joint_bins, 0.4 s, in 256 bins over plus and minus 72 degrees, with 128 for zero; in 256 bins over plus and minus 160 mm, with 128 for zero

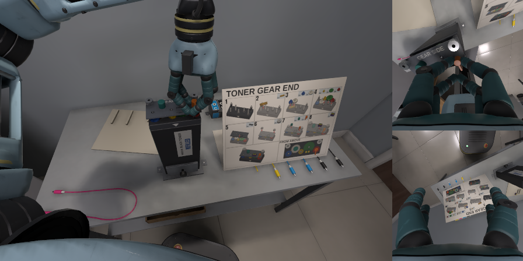R joints 158 49 -116 94 -45 115 135, 362 -250 496, 0 0 -100, 0 100 0, 112, tips 19 -66 131, 19 66 131, -19 66 131, -19 -66 131. L joints 118 34 -92 103 -56 101 -16, 379 92 341, -14 0 -99, 3 -100 0, 7, tips 18 11 131, 19 -12 132, -19 -6 130, -19 6 130. Torso joints 622. Base. Camera 125 18 595, 59 15 -79, 25 -97 0

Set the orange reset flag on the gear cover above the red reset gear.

128 128 128 128 128 128 128 255 128 128 128 128 128 128 128 128 128 128 128 128 128 128 128 129 128 128 128 0 128 128 128 128 128 128 128 128 128 128 128 128 128 128 128 128
